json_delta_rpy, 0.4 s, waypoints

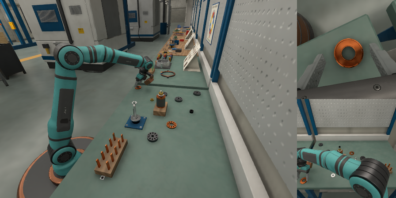R 253 689 40, -43 0 -90, 0 100 0, 79. Camera 829 -254 555, -38 76 -52, 90 43 -3

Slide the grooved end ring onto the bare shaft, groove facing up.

{"arm": {"position": {"x": -3.4, "y": 1.4, "z": -23.1}, "rotation": {"roll": 0.0, "pitch": -0.4, "yaw": 0.0}}}
